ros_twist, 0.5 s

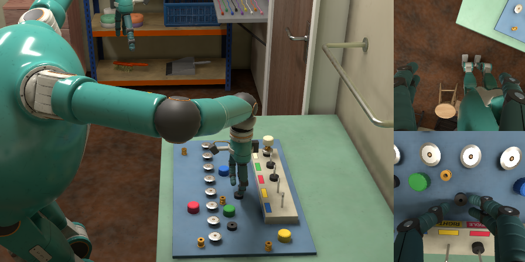R 495 -311 52, 0 -1 -100, 21 98 -1, 29, tips 0 -24 145, 12 23 147, -12 22 146. L 323 207 313, 0 0 -100, 0 -100 0, 126, tips 0 75 145, 12 -74 147, -12 -74 147. Base. Camera -6 -1393 880, 29 82 -49, 94 -33 0

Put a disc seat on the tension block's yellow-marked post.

right_twist: {linear: {x: -0.001, y: 0.000, z: -0.040}, angular: {x: 0.00, y: 0.00, z: 0.00}}
right_gripper: {position: 0.025}
right_thumb: {thumb_x: 0.000, thumb_y: 0.007, thumb_z: 0.000}
right_index: {index_x: 0.000, index_y: -0.006, index_z: -0.002}
right_middle: {middle_x: 0.000, middle_y: -0.006, middle_z: 0.000}
left_twist: {linear: {x: 0.000, y: 0.000, z: 0.000}, angular: {x: 0.00, y: 0.00, z: 0.00}}
left_gripper: {position: 0.126}
left_thumb: {thumb_x: 0.000, thumb_y: 0.000, thumb_z: 0.000}
left_index: {index_x: 0.000, index_y: 0.000, index_z: 0.000}
left_middle: {middle_x: 0.000, middle_y: 0.000, middle_z: 0.000}
cmd_vel: {linear: {x: 0.000, y: 0.000}, angular: {z: 0.000}}
